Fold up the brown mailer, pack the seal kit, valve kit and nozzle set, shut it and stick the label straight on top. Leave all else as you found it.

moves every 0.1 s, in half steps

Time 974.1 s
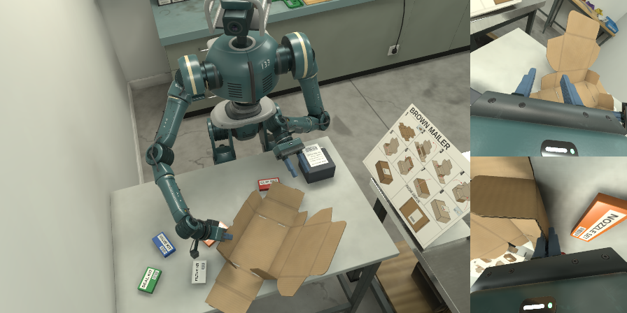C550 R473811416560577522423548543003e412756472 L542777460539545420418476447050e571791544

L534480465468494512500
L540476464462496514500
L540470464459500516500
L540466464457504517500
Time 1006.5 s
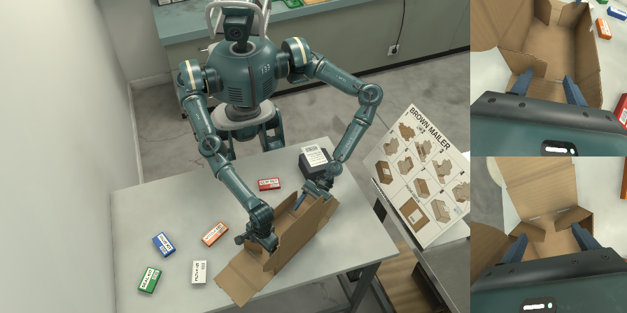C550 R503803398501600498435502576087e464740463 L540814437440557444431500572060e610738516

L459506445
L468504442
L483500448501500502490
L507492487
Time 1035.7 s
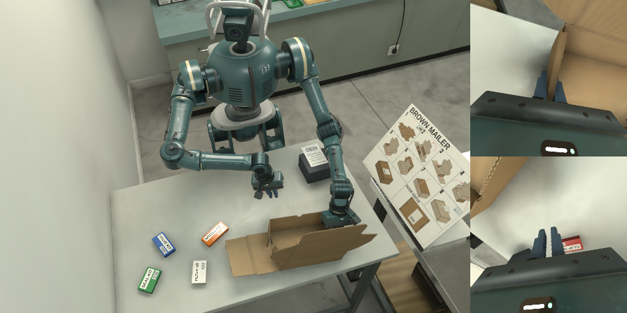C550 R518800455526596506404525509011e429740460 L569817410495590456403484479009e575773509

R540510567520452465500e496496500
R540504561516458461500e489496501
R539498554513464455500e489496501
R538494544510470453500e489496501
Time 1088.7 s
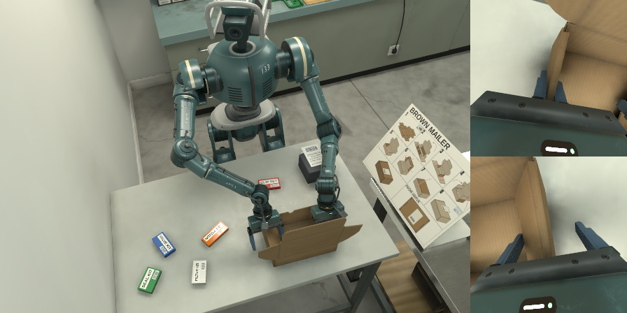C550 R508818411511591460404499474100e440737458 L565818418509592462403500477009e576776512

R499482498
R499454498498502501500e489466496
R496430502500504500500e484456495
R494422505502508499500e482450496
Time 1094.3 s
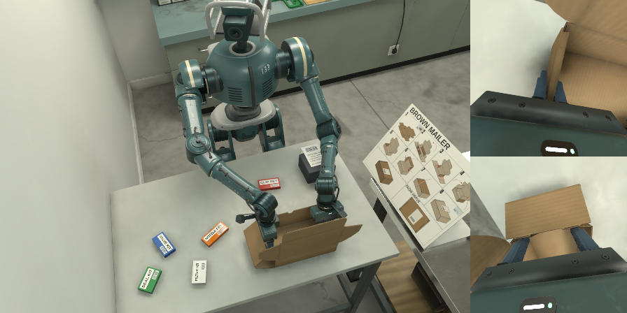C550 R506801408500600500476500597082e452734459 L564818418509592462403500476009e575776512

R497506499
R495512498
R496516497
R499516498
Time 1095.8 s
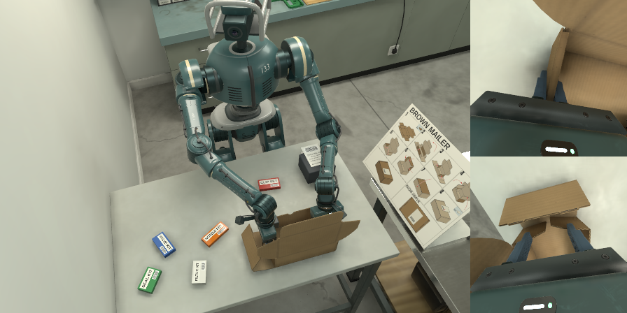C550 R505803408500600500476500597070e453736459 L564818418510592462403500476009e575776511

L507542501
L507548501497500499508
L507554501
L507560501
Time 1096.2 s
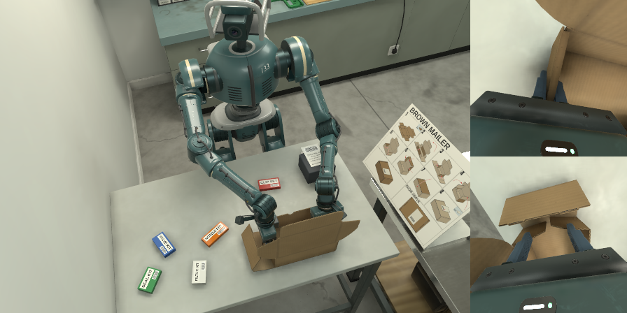C550 R505803408500600500476500597070e454736460 L564819418509592463403500476010e575776511

L506564499
L506564499
hold
hold
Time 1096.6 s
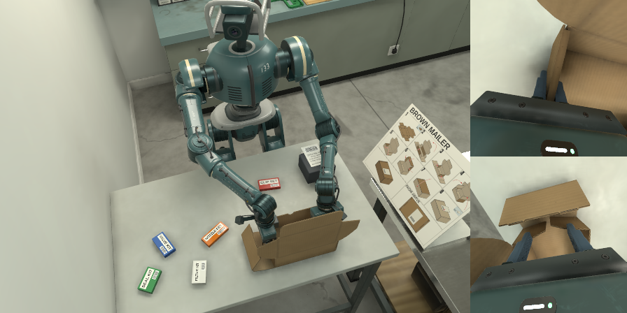C550 R505803408500600500476500597070e454736460 L564820419509593464403500476010e575775511

hold
hold
L507564496492500497510
L507566496492500497505
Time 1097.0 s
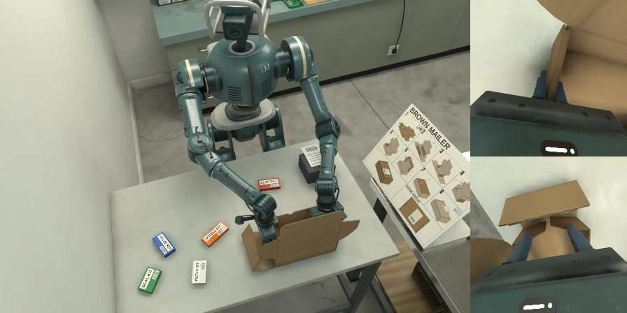C550 R505803409500600500476500597070e454736460 L564820419509593464403500476010e575775511

L507568496
R503508492 L504508494500500500500
hold
R502508495500500500500
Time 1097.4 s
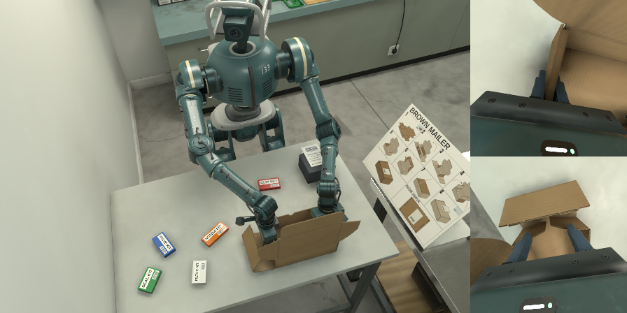C550 R506803407500600501476499597070e454736460 L564820418507595468403499476015e574774509

hold
hold
hold
R500516500 L500508500497500499509
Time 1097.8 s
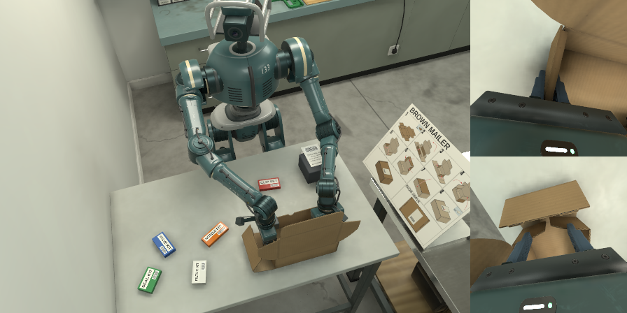C550 R506803408500600501476499597070e454736460 L564819418508594466403499476015e574775510

R500522500 L497504499499500498521
R500524500 L493500499
L489498496497500499517
L488500495
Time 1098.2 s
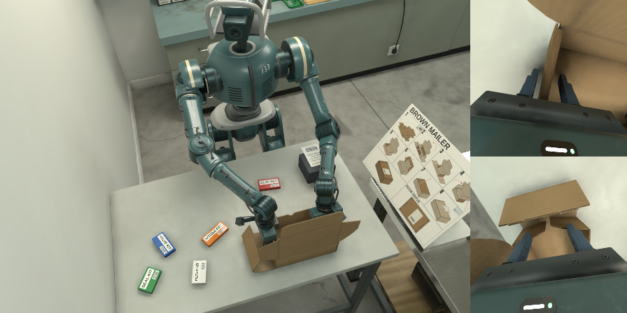C550 R506803407500600501476499597070e454736460 L563819418508593465403499476044e574775510

L490500494
L494502496
hold
hold
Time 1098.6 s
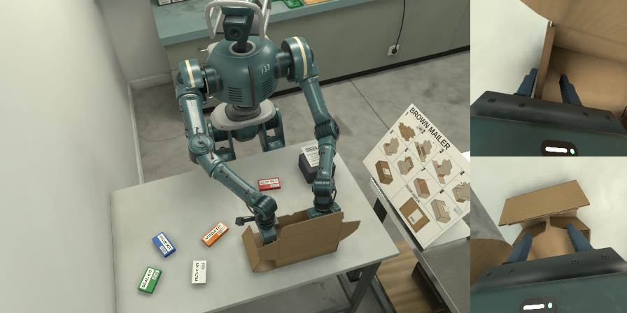C550 R506803407500600501476499597070e454736460 L561818417508593465403499476046e573775509

hold
hold
hold
L503504496
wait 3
L507502501500500500486
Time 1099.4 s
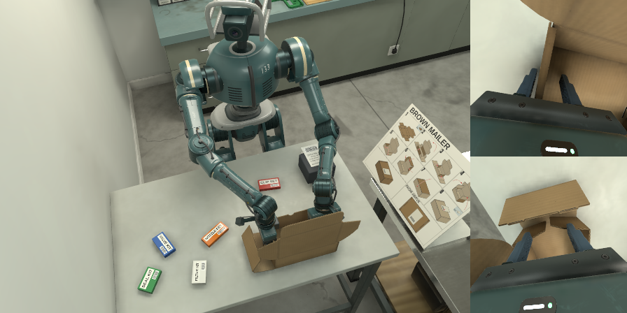C550 R506803407500600501476499597070e454736460 L561818417508593465403499476046e573775509

L514502502500500500472
L517504503
L516504501502500499464
L513508500
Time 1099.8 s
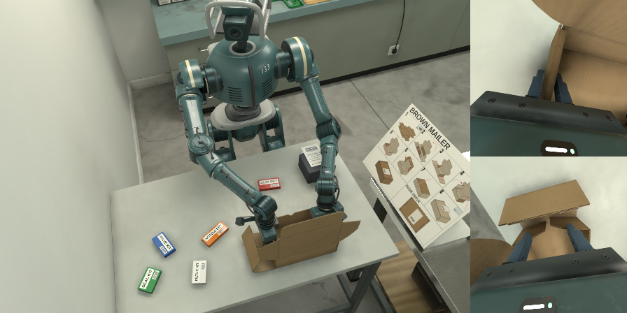C550 R506803407500600501476499597070e454736460 L564818418508593464403499476023e575775510

L509512500
R505524502 L506520499
R511524504 L506530499
R519522506 L506540499
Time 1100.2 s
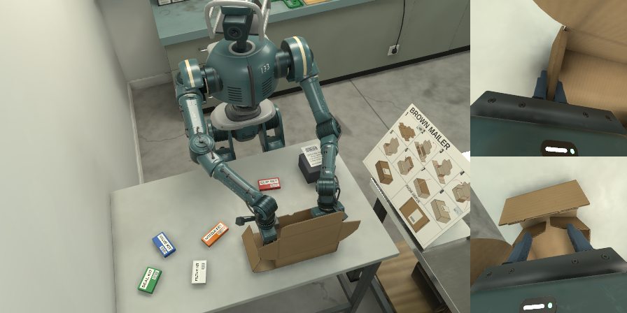C550 R506803408500600500476500597069e456736460 L565819418509593465403500476009e575774510

R524522508 L506548499
R523520506 L507550501
R518514504
R514494502
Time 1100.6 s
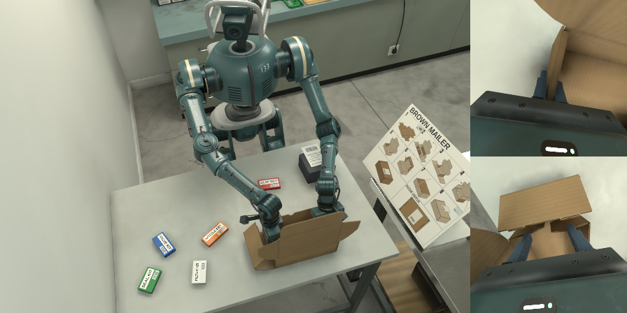C550 R509803409500600501476499597070e459736461 L565819418509593463403500476009e575775510

R513468500499500498504
R509440495494492496500
R505434493490484494503
R500454491487476491500e444466488
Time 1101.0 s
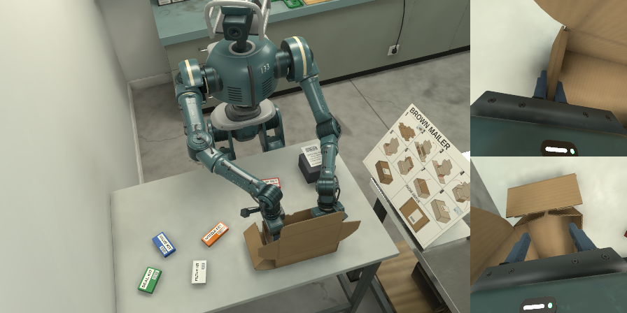C550 R511792409503600496470504595077e453731459 L565819418509593463403500476009e575775510

R497480490484472490500 Le492510506
R491496491482470491500
R488498490481468489504
R484504490483470488500
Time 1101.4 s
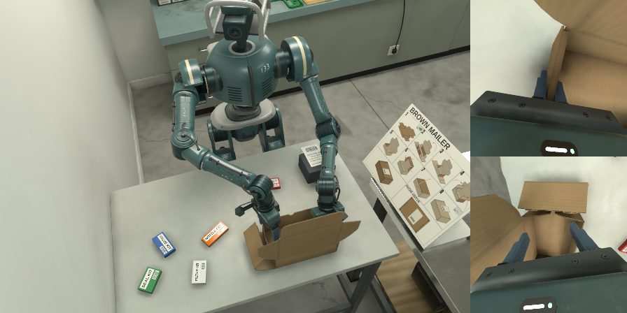C550 R509788409512598484451520585081e440727457 L565819418509593463403500476009e575775510

R485502488483470488500
R486502489481470489500
R486502489481468489503
R486502489483468488500
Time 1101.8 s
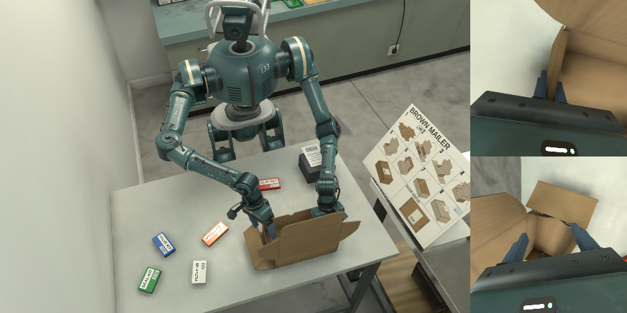C550 R505787408525593474436536568084e427728458 L565819418509593463403500476009e575775511

R487504487483470488500
R491504487481470489500
R491504487481470489503
R491506487483470488500
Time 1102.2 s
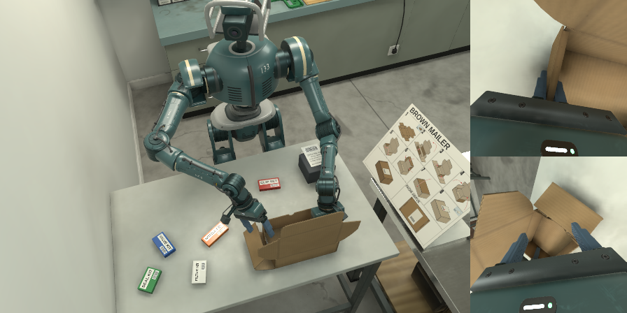C550 R502787406539586468427551546087e417731461 L565819418509593463403500476009e575775511

R491512487483468488500
R493514486481468489500
R493516486481470489500
R493520486480470488500
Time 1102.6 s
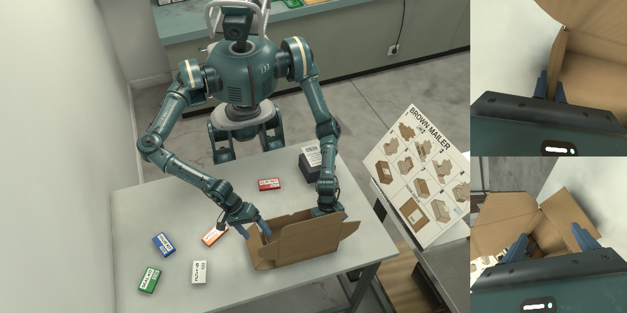C550 R500788404552579467424560523087e410736464 L565819418509593463403500476009e575775511

R491524487480470488503
R492526488481470489500
R495524489484470490500
R495524491485474492500
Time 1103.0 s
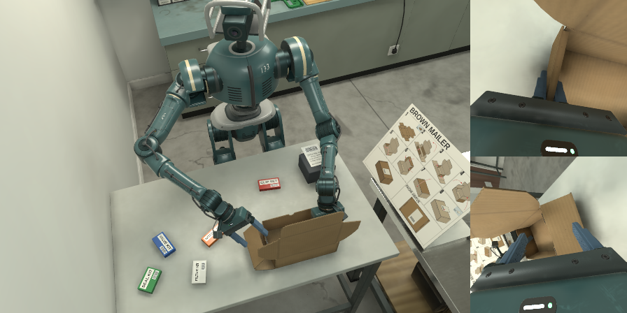C550 R497792402567568470428569494090e406743467 L565819418509593463403500476009e575775511

R495522491487478493500
R499514494491488496500
R502508495
hold
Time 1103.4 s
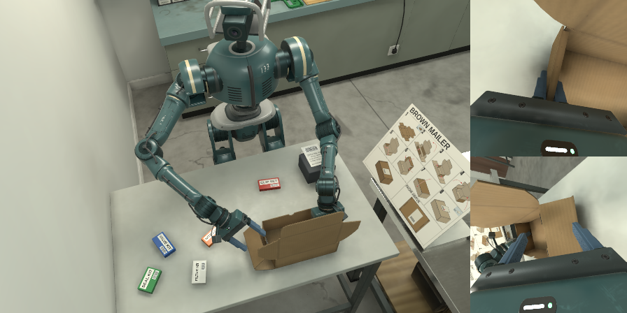C550 R496794402572563472432571483090e405747469 L565819418509593463403500476009e575775511

hold
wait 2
R504506494
R504508491
hold
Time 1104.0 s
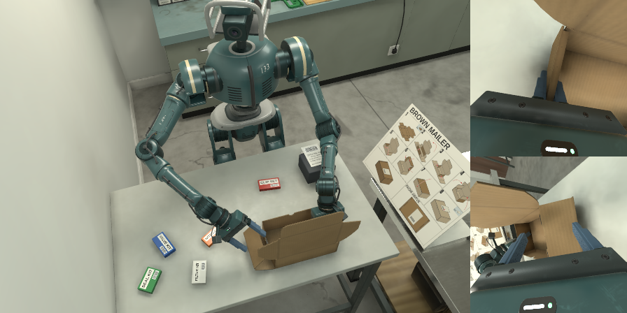C550 R497795401572563472431571482090e406747469 L565819418509593463403500476009e575775510

R504508494
hold
hold
R489514492503500501514
R479522490
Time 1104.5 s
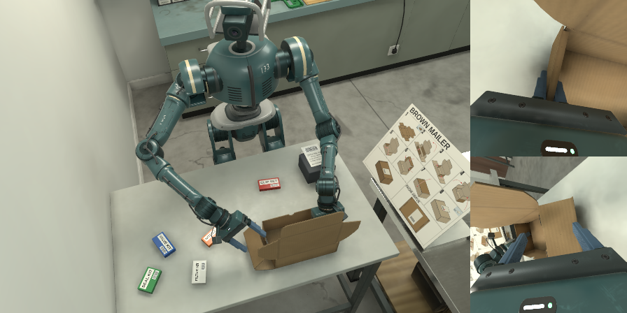C550 R496795401572563472431571483095e406748469 L565819418509593463403500476009e575775510

R485536492
R502544495
R518546500e515514499
R530540503
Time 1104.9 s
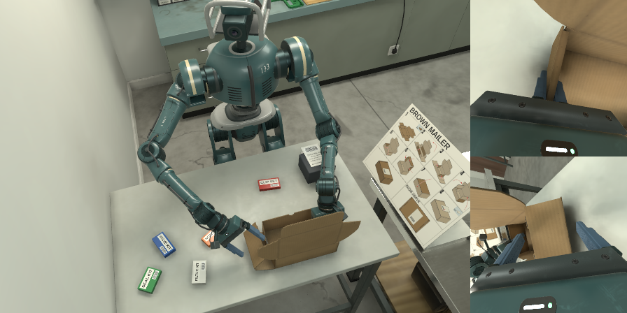C550 R495803401572563473431571483104e407751470 L565819418509593463403500476009e575775511

R532534502
R530526503500500500496
R523506502
R521488501
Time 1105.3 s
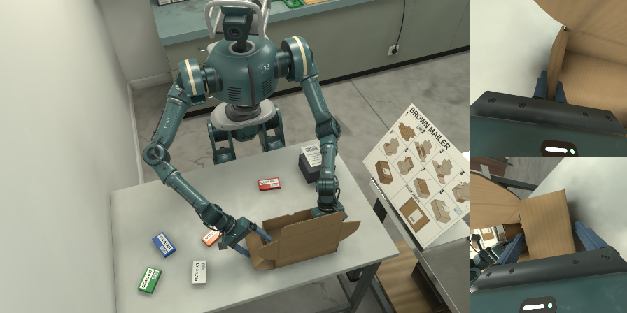C550 R501807403572563472432571483100e411753469 L565819418509593463403500476009e575775510

R527478500
R535480503500500504493
R540484504498500510500
R540492504496500515491e529464477
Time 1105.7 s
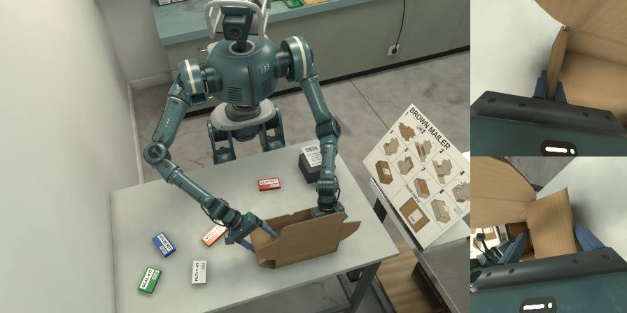C550 R507802404570565471429568482093e413749466 L565819418509593463403500476009e575775511

R536502504496500522500
R532508502495500530490
R525514501494500532500
R520516499492500533493
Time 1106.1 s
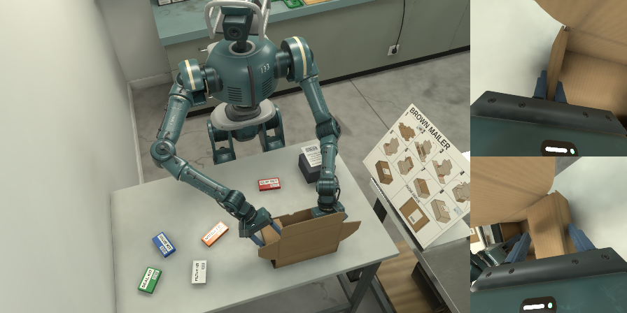C550 R513802405558575469419555480075e422741461 L565819418509593463403500476009e575775510

R514518497493500530500
R512514496495500525500
R507512496498500514500
hold
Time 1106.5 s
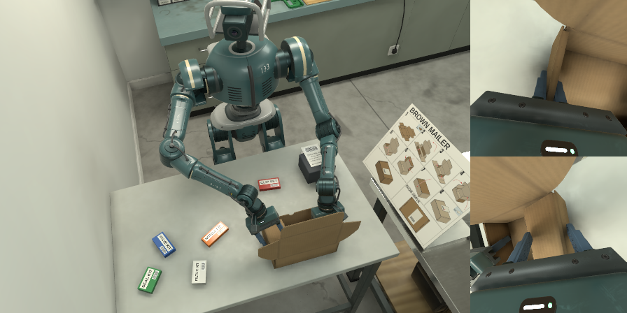C550 R515804406542584465409536478069e429738459 L565819418509593463403500476009e575775510

hold
R504506496
R504506496501500502493
R506512495498500510500
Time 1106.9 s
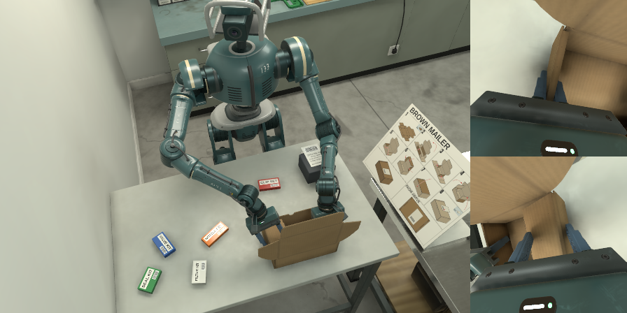C550 R515804406541584465409535478065e430738459 L565819418509593463403500476009e575775510

R506518495495500521484
R502530495493500530500
R502538495492498533484
R499540494492498533500
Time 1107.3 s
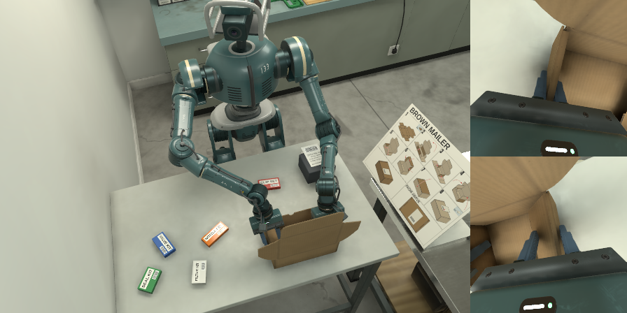C550 R513808405523589460404515477042e438737458 L565819417509593463403500476009e575775510

R500536496493498530490e552498501
R495534494494500519485
R494530492495500503490
R494526492496498497490
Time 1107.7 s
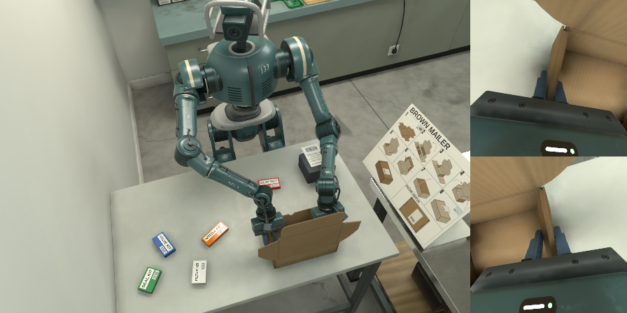C550 R511813404511588454403500476020e443737458 L565819417509593463403500476009e575775510

R490518489500500500490
R495512491500500500492
R496508493501500502493
R500508496503500501495
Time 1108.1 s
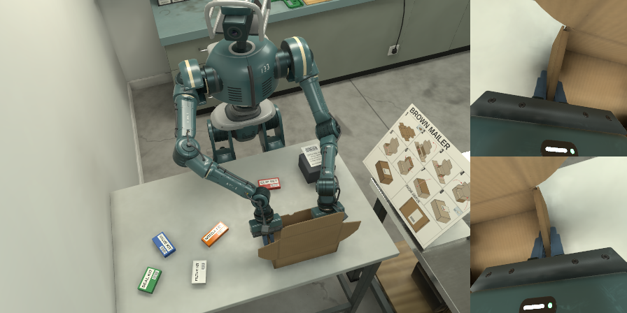C550 R510814403512588454403500476009e442738458 L565819417509593463403500476009e575775510

R500508496505502502500
R500508496508502503500
R499508498512500505500
R499508498516500505500
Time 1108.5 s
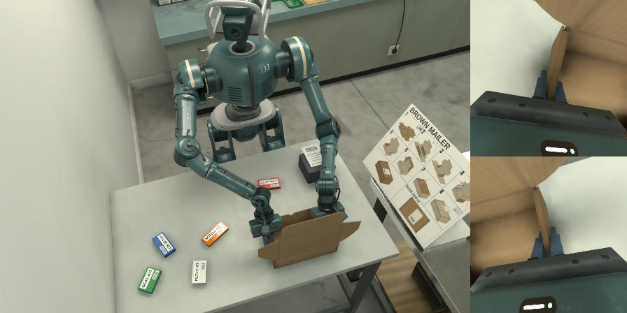C550 R510814404511589457403500476009e442738458 L565819417509593463403500476009e575775510

R499508498519500506500
R497506499519502506500
R497506499521502505500
R498506501519500506500
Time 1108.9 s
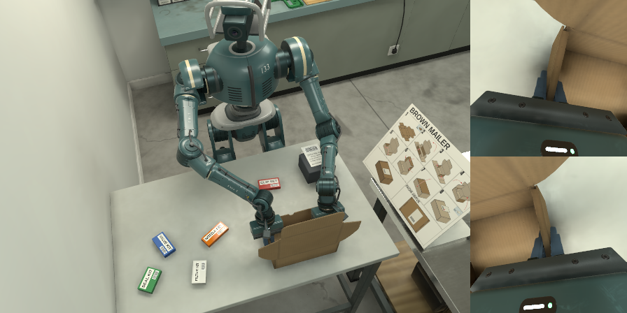C550 R509815404509594466403500476009e445738459 L565819417509593463403500476009e575775510

R500506500516500505500
R499506498
hold
hold
R502510495501500502508
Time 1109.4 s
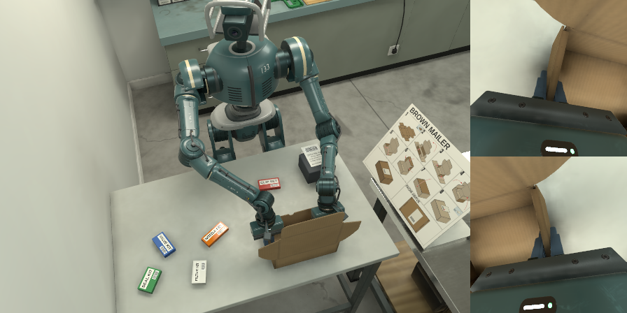C550 R509815404508595469403500476008e446738459 L565819417509593463403500476009e575775510

R503514492496500500500
R504518489490500498500
R504524489487500497500
R504528489487500497500
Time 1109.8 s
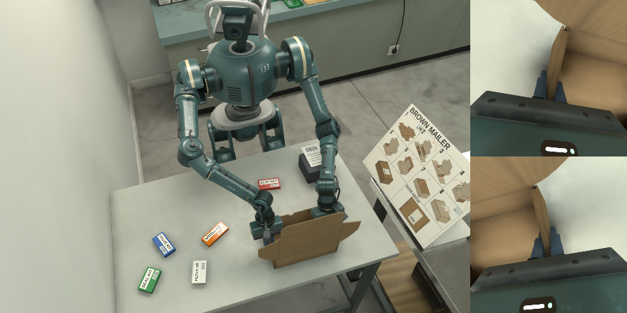C550 R509815404509593465403501476009e445739459 L565819417509593463403500476009e575775510

R503532492488500499500
R504534494493500499500
R504538494496500500500
R502544495
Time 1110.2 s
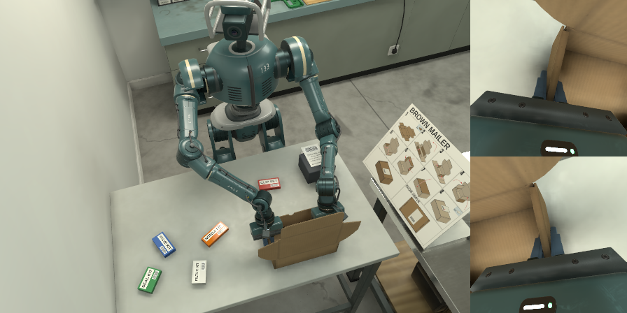C550 R510817403511591459403501476010e444740459 L565819417509593463403500476009e575775510

R502550495496500500508e509516504
R502556495
R502560495
R503560492
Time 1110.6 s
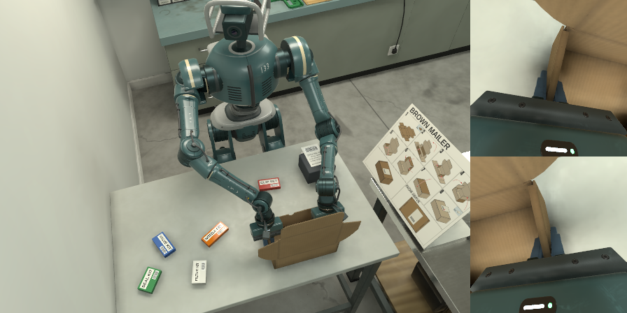C550 R510818403510592461403501477010e446740459 L565819417509593463403500476009e574775510

hold
hold
hold
hold
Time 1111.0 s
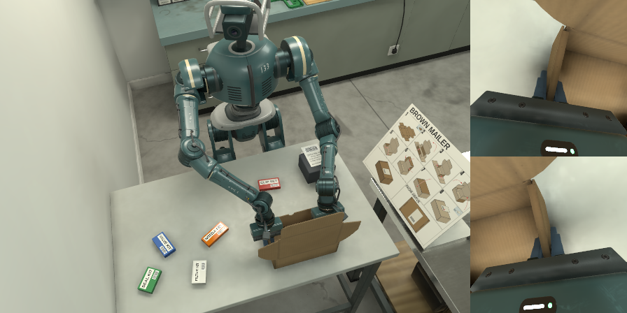C550 R510819404510592462403501477010e446740459 L565819417509593463403500476009e574775510

hold
R504528491488500499504 L504526504504500503504
R504506491 L504506504
R504500491 L504502504
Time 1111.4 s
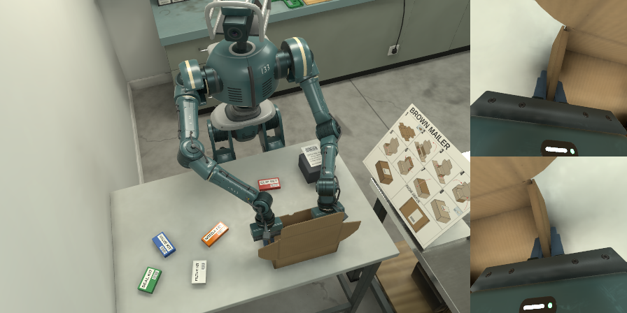C550 R510819404510592462403500476009e445739459 L565819418509593464403500476009e575776511

R503496492 L504498504
R494484501 L495486512
R483470511 L484472522
R468472530 L471472539
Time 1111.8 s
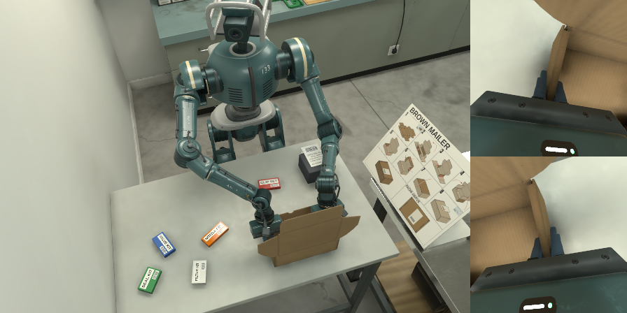C550 R510816404511591459403500476009e441737458 L565817419509593464403500475009e577776512

R456486547 L460486554
R454504550 L457504557
R460516545498502501500 L463518550
R471528528e479506504 L476530532
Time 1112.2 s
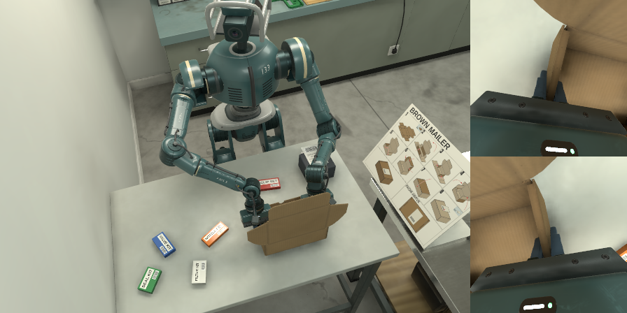C550 R501814415511590458403500475009e429734459 L556815430509593464403500475009e577782518

R486532512498502501519e496508502 L489532514503502501519
R494524501 L496524506
hold
hold
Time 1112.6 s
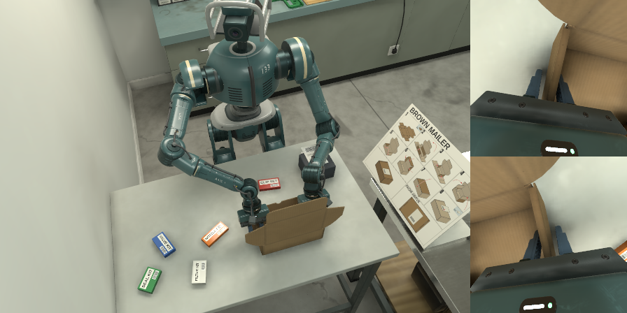C550 R499817417510590458403500476028e429735459 L554819433509593465403500476028e577783520

hold
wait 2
L501502497
Le515488495
Le535474489
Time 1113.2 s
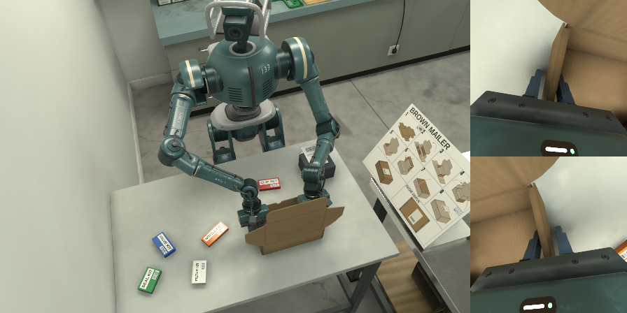C550 R499817417510591459403500476028e429735459 L554819433508593465403500476028e578782520

L501502497e545464486
Le542462486
Le539460485
Le535458485
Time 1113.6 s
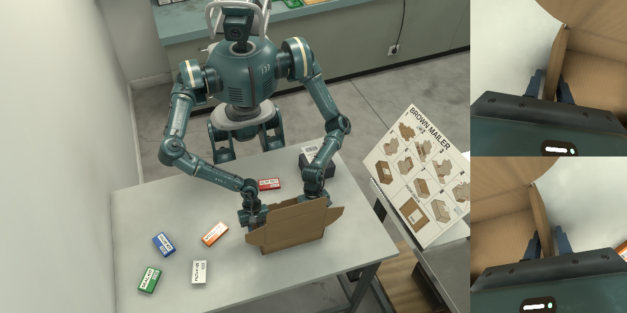C550 R499817417510591459403500476028e429735459 L554819432509593465403500476028e587774517

Le532458484
hold
Le509488495
hold
